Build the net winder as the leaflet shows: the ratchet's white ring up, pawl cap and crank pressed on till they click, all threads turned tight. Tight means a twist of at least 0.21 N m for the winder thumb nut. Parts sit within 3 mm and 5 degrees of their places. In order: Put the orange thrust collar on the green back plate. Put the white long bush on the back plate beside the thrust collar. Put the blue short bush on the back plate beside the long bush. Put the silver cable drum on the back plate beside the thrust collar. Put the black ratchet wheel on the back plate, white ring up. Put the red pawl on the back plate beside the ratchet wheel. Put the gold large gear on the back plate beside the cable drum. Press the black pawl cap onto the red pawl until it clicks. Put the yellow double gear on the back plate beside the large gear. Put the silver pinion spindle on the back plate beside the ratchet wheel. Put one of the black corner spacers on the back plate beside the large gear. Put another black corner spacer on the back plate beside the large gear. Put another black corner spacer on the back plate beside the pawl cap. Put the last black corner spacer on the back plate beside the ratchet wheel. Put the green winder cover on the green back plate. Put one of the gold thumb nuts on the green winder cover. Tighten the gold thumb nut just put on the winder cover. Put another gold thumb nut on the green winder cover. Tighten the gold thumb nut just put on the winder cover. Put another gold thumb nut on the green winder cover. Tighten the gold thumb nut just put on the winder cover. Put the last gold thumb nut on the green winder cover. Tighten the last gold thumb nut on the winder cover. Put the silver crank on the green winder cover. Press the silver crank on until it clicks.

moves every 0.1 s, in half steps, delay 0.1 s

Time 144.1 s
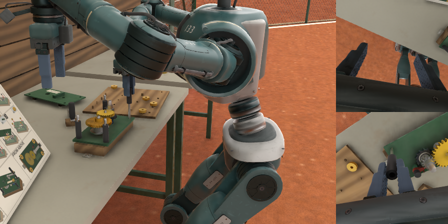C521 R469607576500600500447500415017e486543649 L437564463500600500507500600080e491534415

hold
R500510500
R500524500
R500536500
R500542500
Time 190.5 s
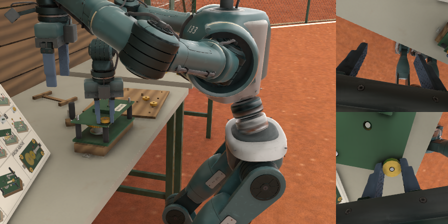C521 R455613527501600500599499515028e466539599 L439564465500600500507500600080e492535418

hold
hold
hold
R503496500
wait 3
R503496500500500500510
hold
hold
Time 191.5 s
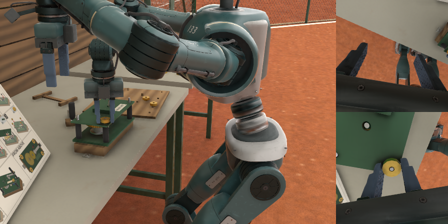C521 R456613527501600500599499515034e466539599 L439564465500600500507500600080e492535418

hold
R499502501500474500500
R499502501500428500500
R500500500500394500500
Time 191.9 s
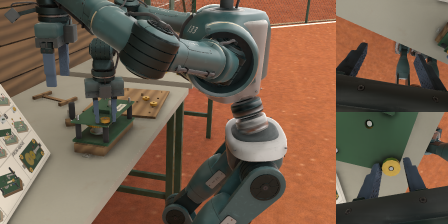C521 R456613527500600500596500528038e466539600 L439564465500600500507500600080e492535418

R500500500500380500500
R500500500500380500500
R500500500500376500500
R500500500501378499500
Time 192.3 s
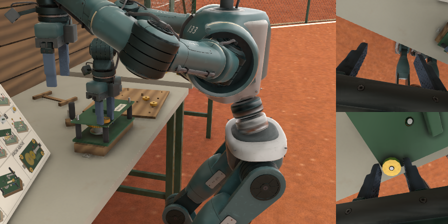C521 R456613527500600500541500591038e465542600 L439564465500600500507500600080e492535418

R500500500501378499500
R500500500499378499500
R500500500499380499500
R500500500500378500500
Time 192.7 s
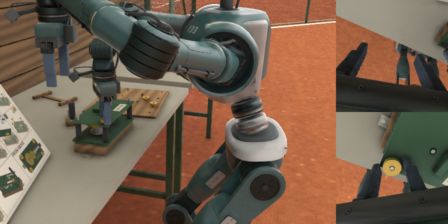C521 R456613528500600500454500589038e465545601 L439564465500600500507500600080e492535418

R500500497500380500500
R500500500500380500500
R500500500501378499500
R500500500501380499500
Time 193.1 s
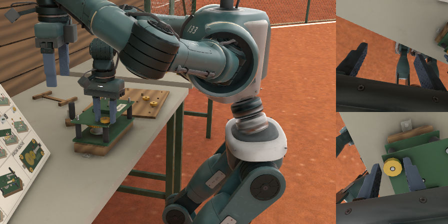C521 R456613527500600500402500521038e465547601 L439564465500600500507500600080e492535418

R500500500499380499500
R500500500499378499500
R500500500500378500500
R500500500500376500500
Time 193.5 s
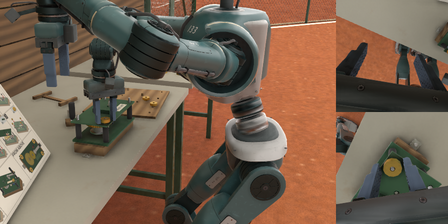C521 R456613527500600500422500438038e464549602 L439564465500600500507500600080e492535418

R500500500501380499500
R500500500501380499500
R500500500500380500500
R500500500500378500500
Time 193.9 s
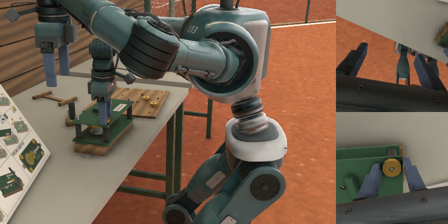C521 R456613527500600500498500400038e464550602 L439564465500600500507500600080e492535418

R500500500501376499500
R500500500501378499500
R500500500499378499500
R500500500499406499481
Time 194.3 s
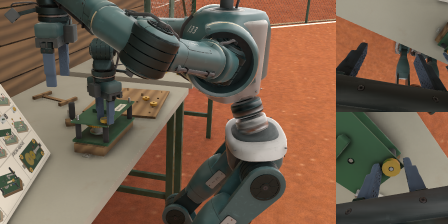C521 R456613527500600500576500436038e464551602 L439564465500600500507500600080e492535418

R500500500500452500500
hold
hold
R501500499500500500500
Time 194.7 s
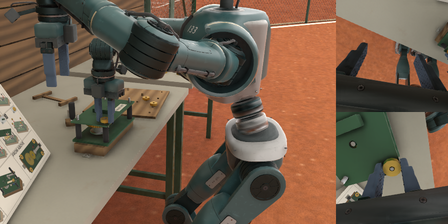C521 R455613528500600500593500463028e464552602 L439564465500600500507500600080e492535418

hold
R501500499500526500500e500492494
R501500499500574500500
R501500499500608500500
R501500499500620500500
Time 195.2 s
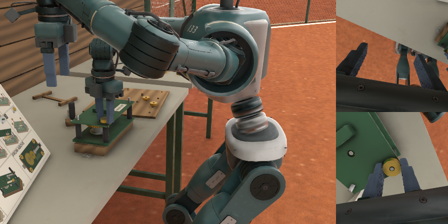C521 R455613528500600500575500434028e464551602 L439564465500600500507500600080e492534418

R501500499501622501500
R501500499501624501500
R501500499501624501500
R501500499500622500500e501486499
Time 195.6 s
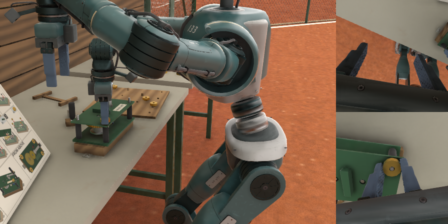C521 R455613527500600500497500400028e464550602 L439564465500600500507500600080e492535418

R501500499499624501500
R501500499500624503500
R501500499500622500500
R501500499500622500500
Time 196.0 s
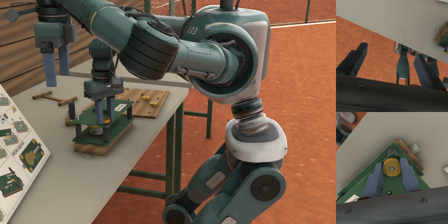C521 R455613527500600500421500439028e465548601 L439564465500600500507500600080e492535418

R501500499499622501500
R503500500499622501500
R503500500499622501500
R503500500501622501500
